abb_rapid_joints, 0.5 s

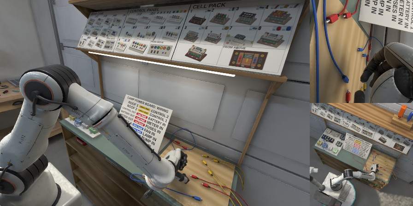R joints 57 24 116 -76 -53 1, 535 -430 63, 53 -53 -66, 70 72 -1, 9, tips 24 45 154, 25 89 156, 9 61 105, -14 57 94, -30 55 85. Torso joints 489. Base. Camera 11 -547 662, 78 48 -40, 55 -83 6
MoveAbsJ [57.3,24.1,116.0,-75.9,-53.2,0.8], vmax, fine, tool0;
g_MoveTo 9.4;
Set_thumb [24.2,44.6,154.5];
Set_index [25.2,89.1,156.3];
Set_middle [9.1,61.4,105.5];
Set_ring [-14.2,57.4,93.6];
Set_little [-30.2,55.3,84.5];
Set_torso [488.5];
Set_base [0.0,0.0,0.0];

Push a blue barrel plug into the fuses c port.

MoveAbsJ [59.3,35.6,108.9,-74.3,-67.4,-7.4], vmax, fine, tool0;
Set_thumb [24.2,44.7,154.5];
Set_index [25.0,89.5,156.6];
Set_middle [9.2,62.3,105.2];
Set_ring [-14.3,57.6,93.2];
Set_little [-29.9,55.2,84.4];
Set_base [-0.1,-0.1,0.0];
